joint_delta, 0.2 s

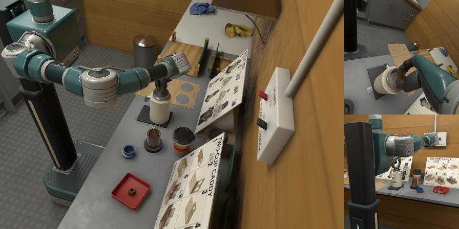R joints 98 18 -104 80 -44 71 102, 488 77 189, -1 -2 -100, -63 77 -1, 15, tips 15 32 124, 24 61 125, 7 63 125, -10 43 56, -22 42 51. Torso joints 691. Base. Camera 690 -745 912, -12 68 -72, 96 25 8

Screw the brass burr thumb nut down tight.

R536554461601470338692485t503526490i497488496m499488494r500500500l501500500 B500500500
